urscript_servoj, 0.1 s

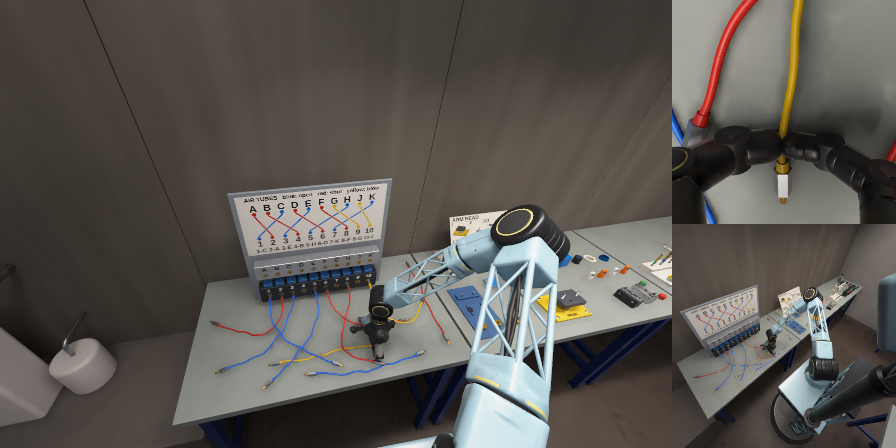R joints 44 68 44 122 -93 40 71, 567 -43 2, 1 1 -100, 100 -2 1, 0, tips 0 -13 157, 30 121 160, 0 7 159, -30 121 160. Torso joints 686. Base. Head -9 36. Camera 27 190 1004, 80 -12 -58, -15 -99 0
servoj([0.7677, 1.1903, 0.7682, 2.1235, -1.6290, 0.6921, 1.2385])
rq_move(255)
set_thumb([0.000, -0.013, 0.157])
set_index([0.030, 0.121, 0.160])
set_middle([0.000, 0.007, 0.159])
set_ring([-0.030, 0.121, 0.160])
set_torso([0.686])
set_base([0.000, 0.000, 0.0000])
set_head([-0.1509, 0.6209])

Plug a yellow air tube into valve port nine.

servoj([0.7667, 1.1926, 0.7666, 2.1210, -1.6314, 0.6916, 1.2392])
set_thumb([0.000, 0.003, 0.146])
set_index([0.030, 0.113, 0.166])
set_middle([0.000, -0.017, 0.142])
set_ring([-0.030, 0.113, 0.166])
set_base([0.000, 0.000, -0.0001])
set_head([-0.1537, 0.6220])
